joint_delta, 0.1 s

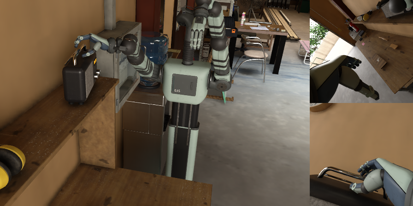R joints 125 11 89 24 37 71 -56, 690 -367 704, 68 -60 -43, -7 -64 77, 34, tips 13 14 105, 18 61 105, 3 61 105, -11 62 102. L joints 158 -8 12 21 -32 -102 45, 465 60 712, 0 0 -100, -100 0 0, 81, tips 13 10 103, 18 -89 104, 3 -89 105, -11 -90 102. Torso joints 836. Camera 1818 171 1078, -88 -18 -44, -22 97 4

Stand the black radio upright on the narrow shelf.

R516496521526548532522508t497491500i500500500m500500500r500500500 L501500501501499500501500
